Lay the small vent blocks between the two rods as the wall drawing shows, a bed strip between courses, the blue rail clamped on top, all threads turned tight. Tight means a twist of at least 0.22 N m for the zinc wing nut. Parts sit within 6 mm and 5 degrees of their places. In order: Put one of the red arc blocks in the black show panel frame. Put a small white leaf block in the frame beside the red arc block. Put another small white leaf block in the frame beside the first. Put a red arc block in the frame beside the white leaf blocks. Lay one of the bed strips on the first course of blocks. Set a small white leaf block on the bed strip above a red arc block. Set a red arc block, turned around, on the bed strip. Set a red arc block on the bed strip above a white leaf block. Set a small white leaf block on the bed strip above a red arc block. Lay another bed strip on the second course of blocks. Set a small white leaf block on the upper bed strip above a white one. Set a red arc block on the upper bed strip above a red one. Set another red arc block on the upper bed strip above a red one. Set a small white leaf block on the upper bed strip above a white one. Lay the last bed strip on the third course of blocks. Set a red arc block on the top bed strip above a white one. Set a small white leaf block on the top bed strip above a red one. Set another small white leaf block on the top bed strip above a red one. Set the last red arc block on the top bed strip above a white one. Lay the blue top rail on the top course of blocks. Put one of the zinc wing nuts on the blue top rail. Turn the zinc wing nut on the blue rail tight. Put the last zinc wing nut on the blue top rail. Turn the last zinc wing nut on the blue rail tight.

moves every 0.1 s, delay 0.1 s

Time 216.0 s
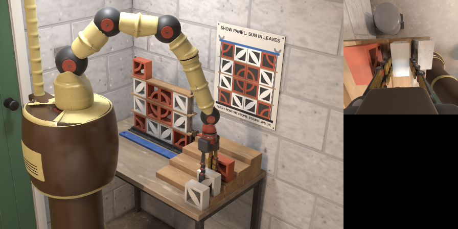C524 R544778716500600500431500428049e497615715

R499497500
R499492500
R498484501
R496471505
R491462512
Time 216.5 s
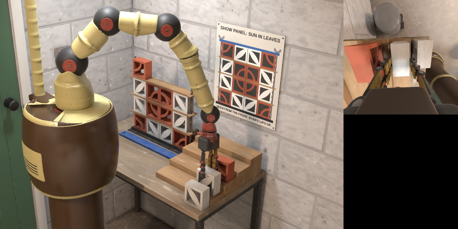C524 R544774716500600500431500428048e495610715

R485455521500501500500
R480454529
R477458535500501500500
R475462538
R475464540500501501500
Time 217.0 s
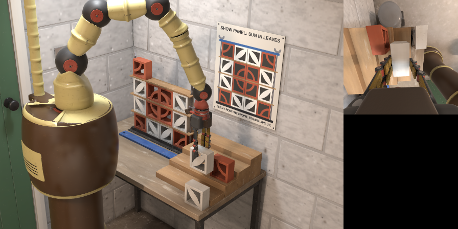C524 R534753732500600500430500429048e483591725

R476465541500501501500
R476467542
R476467543
R477468544
R479468545
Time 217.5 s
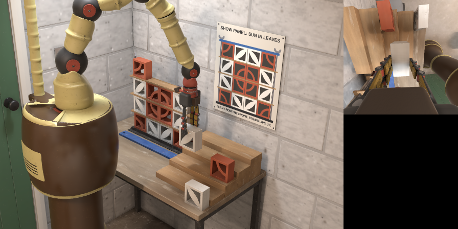C524 R522737754500600499429499429048e470578736

R479468546
R480468547
R480469546
R480469546
R480469547
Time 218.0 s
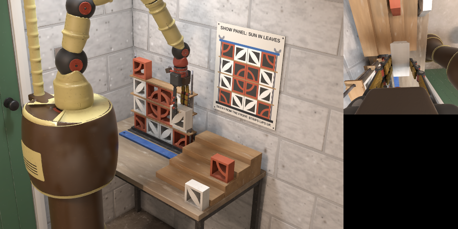C524 R512722778500600499429499429048e457569746

R480470547
R481470547
R481470547
R481471548
R482471548
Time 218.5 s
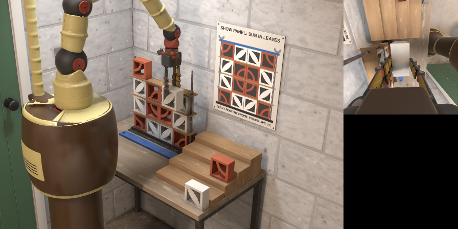C524 R502708803500600499429499429048e447564754

R482472548
R482472548501499500500
R482474549
R483475549
R484477550
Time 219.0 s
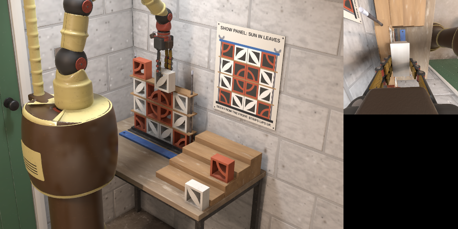C524 R493696829500600499430499429048e441564763

R484479550501499500500
R485484549
R485491545
R488500537
R491509527
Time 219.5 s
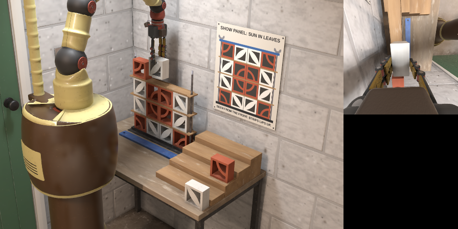C524 R485692854500600499430499428048e439570775

R495512514
R498511504
R500505499500499499500
hold
R500496498500500500500
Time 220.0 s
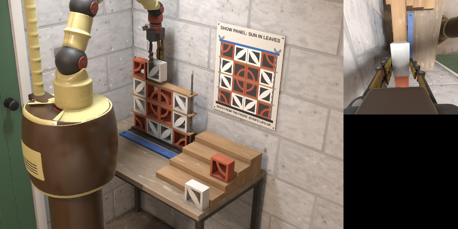C524 R484697859500600499431499428048e439573780

hold
hold
hold
hold
R500495497
R501495496
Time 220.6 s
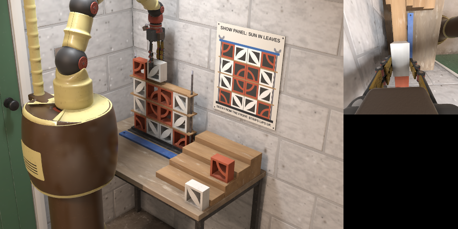C524 R484697859500600499431499428048e439573779

hold
hold
hold
R497498501
R495501502
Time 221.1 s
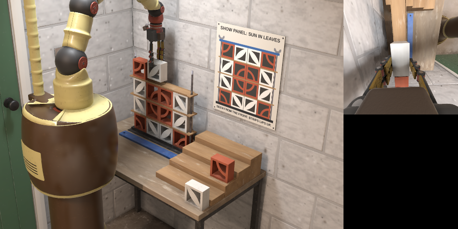C524 R484697859500600499431499428048e439573780

R494502503
R495502503
R496502502
R498503500501500500500
R499502499
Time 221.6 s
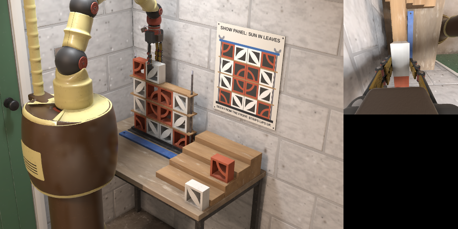C524 R482701861500600499431499428048e439575781

R500501498
hold
hold
R500496498
hold
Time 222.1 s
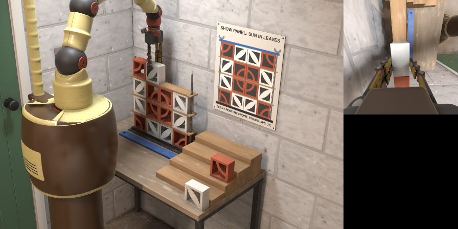C524 R482702861500600499431500428048e439576782

hold
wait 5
R500498498500500500517
hold
hold
hold
